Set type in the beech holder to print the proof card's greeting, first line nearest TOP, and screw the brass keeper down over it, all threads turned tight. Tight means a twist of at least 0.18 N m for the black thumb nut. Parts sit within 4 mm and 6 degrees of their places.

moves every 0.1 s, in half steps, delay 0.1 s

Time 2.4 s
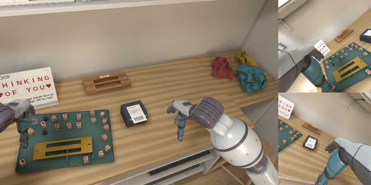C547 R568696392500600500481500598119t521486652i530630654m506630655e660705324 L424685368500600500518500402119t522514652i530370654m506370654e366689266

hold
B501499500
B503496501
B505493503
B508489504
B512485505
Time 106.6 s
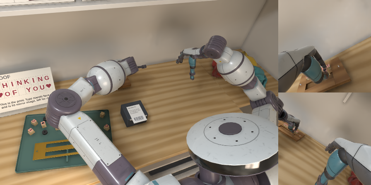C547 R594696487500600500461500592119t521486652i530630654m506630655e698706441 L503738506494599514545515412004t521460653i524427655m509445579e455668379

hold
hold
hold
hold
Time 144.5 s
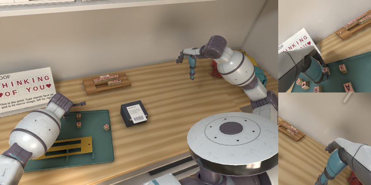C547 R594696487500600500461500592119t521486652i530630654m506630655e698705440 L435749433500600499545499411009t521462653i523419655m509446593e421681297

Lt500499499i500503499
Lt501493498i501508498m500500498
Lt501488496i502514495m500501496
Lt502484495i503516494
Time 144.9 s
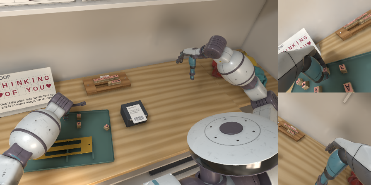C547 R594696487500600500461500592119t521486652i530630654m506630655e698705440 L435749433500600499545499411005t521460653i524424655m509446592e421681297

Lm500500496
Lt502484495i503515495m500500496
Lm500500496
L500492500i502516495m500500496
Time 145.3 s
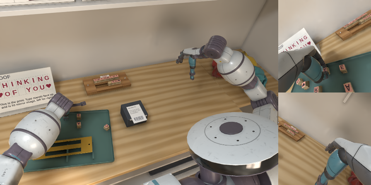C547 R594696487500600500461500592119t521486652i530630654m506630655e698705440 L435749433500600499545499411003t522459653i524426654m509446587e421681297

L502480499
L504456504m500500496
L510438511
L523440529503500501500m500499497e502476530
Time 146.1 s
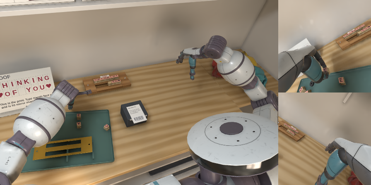C547 R594695487500600500461500592119t521486652i530630654m506630655e698705440 L443735442499600502545502411003t522459653i524425655m509445580e421676306

L584500606508498503500e525488619
L585500608508498503500e532486618
L583502609509500505500e537492616
L583500609509500505500e543498615
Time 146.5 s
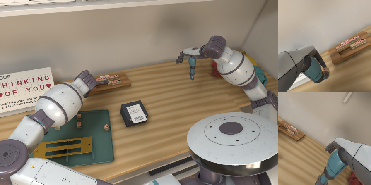C547 R594696487500600500461500592119t521486652i530630654m506630655e698705440 L460735464497600506546507411004t522459653i524425655m509444578e426674331

L584502606509500505500e548502610
L579502601508500503500e551504602
L570502592508500503500e553500594
L552504570508498503500
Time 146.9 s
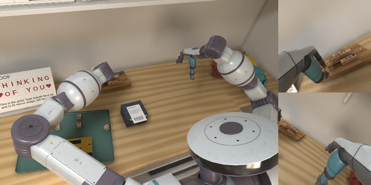C547 R594696487500600500461500592119t521486652i530630654m506630655e698705440 L476735487495599511545512412004t522459653i524425655m509444578e436673354

L536510547
L519518524
L505518511503500501500
L499512503
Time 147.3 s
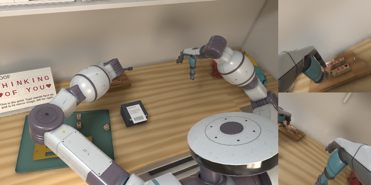C547 R594696487500600500461500592119t521486652i530630654m506630655e698705440 L485737498494599514546515412004t522459653i524425655m509444578e443675366

hold
hold
hold
hold
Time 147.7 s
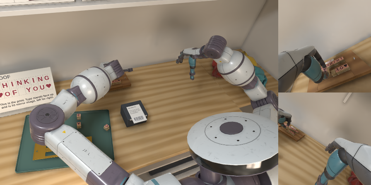C547 R594696487500600500461500592119t521486652i530630654m506630655e698705440 L485739498494599515546516413004t522459653i524425655m509444578e443675366

L500510500
L500520500502502499500
L500524500
L500522500e501502502
L503516501e502502504
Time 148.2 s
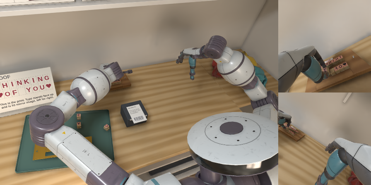C547 R594696487500600500461500592119t521486652i530630654m506630655e698705440 L485742498494599515545516412004t522459653i524425655m509444578e443678366

L503512501e502504504
L501508497
L500502496
L501502493
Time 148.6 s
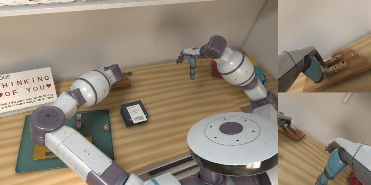C547 R594696487500600500461500592119t521486652i530630654m506630655e698705440 L485745498494599515545516412004t522459653i524425655m509444578e443678366

L502502495
L502504499
L502508499497500499500
L500510504489500496500
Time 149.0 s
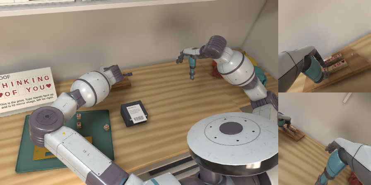C547 R594696487500600500461500592119t521486652i530630654m506630655e698705440 L485745497494599516545517412004t522459653i524425655m509444578e442678365

L498508510484500495500
L501506511484500495500
L504502507488500495500
L504500503494500496500
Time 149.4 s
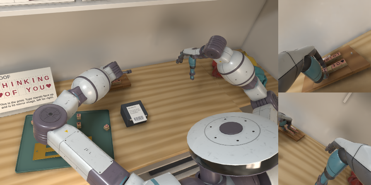C547 R594696487500600500461500592119t521486652i530630654m506630655e698705440 L485747498497600507546508411003t522459652i524425655m509444578e445678369

hold
hold
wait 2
Lt501493498i501509497
L502500499t501500500i500501500
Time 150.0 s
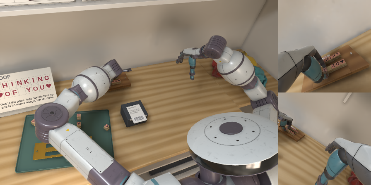C547 R594696487500600500461500592119t521486652i530630654m506630655e698705440 L486747499499600504546504411003t521458652i524425655m509444578e446678370

Lt500501500i500499500
hold
L502498499t500501500i500500499
L500496500t500501500i500499500
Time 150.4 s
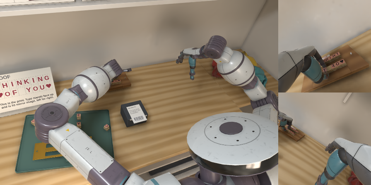C547 R594696487500600500461500592119t521486652i530630654m506630655e698705440 L486747499499600504546504411006t521460653i523423655m509444578e446678370

L500488500t500503500i499497500
L499476498i500497500
L492454493500498500500m500500502e496474491
L480442483500496500500i500499500m500501506e491462482
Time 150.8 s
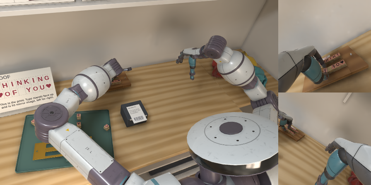C547 R594696487500600500461500592119t521486652i530630654m506630655e698705440 L486745498499600504546504411010t521463653i523420655m509444578e445677369

L459452462498492501500t501501500m500502509
L438470442497486499500t500503501i499498500m500501509
L414494422499482498500m500500506e451498424
L401498413499480498500i500499500m500499505e448500412
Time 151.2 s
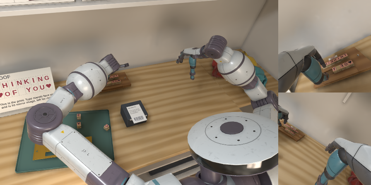C547 R595696487499600500461500592119t521486652i530630654m506630655e698705440 L478735491498600504551504414011t521464653i523419655m509446587e441672362

Re498500501 L396500407497478499500t500501500e450500404
L397500404496478497500m500500503e454504402
L396496407497478499500e459500400
L396504402497478499500e464510404
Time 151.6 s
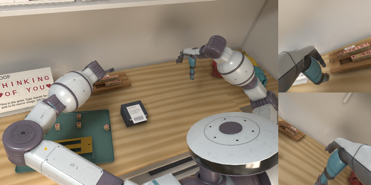C547 R594695487499600500461500592119t521486652i530630654m506630655e698705440 L458734473499600504563503423014t521466653i523418655m509446592e430672342

L398500406497478499500e470508403
L397504404496478497500e474510402
L396498407497478499500e479508403
L396502402497478499500e482514406
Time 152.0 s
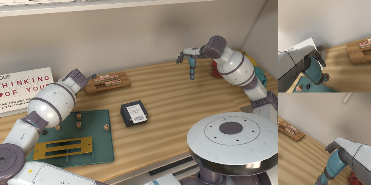C547 R594695487499600500461500592119t521486652i530630654m506630655e698705440 L436735453500600502575502434014t521466653i523418655m509446593e424674321

L395500405497478499500e487514411
L397500408497478499500e491512415
L404500414498478501500e496512424
L417504423498482501500e498512436
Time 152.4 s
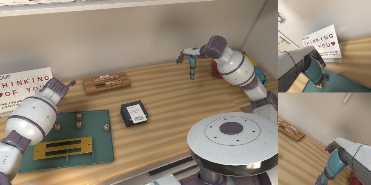C547 R594696487499600500461500592119t521486652i530630654m506630655e698705440 L415735433500600501584500446014t521466653i523418655m509446593e421677302

L438520442498486501500
L459534462498490501500
L480538483
L494526496
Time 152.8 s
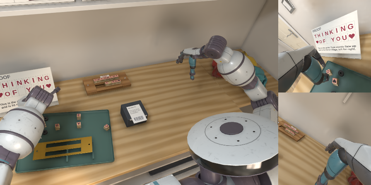C547 R594696487500600500461500592119t521486652i530630654m506630655e698705440 L401739420500600501590500456014t521466653i523418655m509446593e421680291

L500514500
hold
hold
hold
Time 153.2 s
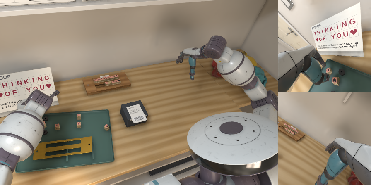C547 R594696487500600500461500592119t521486652i530630654m506630655e698705440 L400742419500600500590500456014t521466653i523418655m509446593e421681290

hold
L496506504
L491512509497498499500
L492518511
L495518509
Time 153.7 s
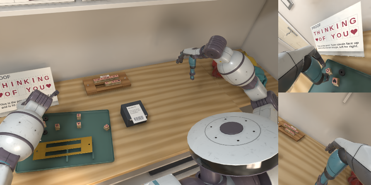C547 R594696487500600500461500592119t521486652i530630654m506630655e698705440 L399744420500600500590500456014t521466653i523418655m509446593e421681292

L496518502
L499516498
L499514498
L500512500t500498500i500502500
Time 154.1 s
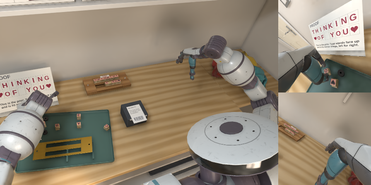C547 R594696487500600500461500592119t521486652i530630654m506630655e698705440 L399747421500600499590499457014t521466653i523418655m509446593e421682293

L500508500t500494500i500505500
L503506501i500506500
Lt500495500i500506500
Lt500495500i501505500
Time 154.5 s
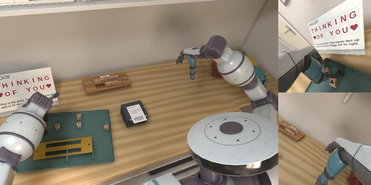C547 R594696487500600500461500592119t521486652i530630654m506630655e698705440 L399749421500600499590499457008t521462653i523422655m509446593e421682293

Lt501497499i501504499
Lt501491497i502510497m500500497
Lt501485495i502515494m500501496
Lt501484495i502515495
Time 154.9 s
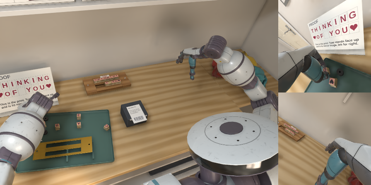C547 R594696487500600500461500592119t521486652i530630654m506630655e698705440 L399749421500600499590499457004t521460653i524425655m509446592e421682293

Lt502484495i503516495m500500496
Lm500500496
L500498500i502516495m500500496
L500492500m500500496
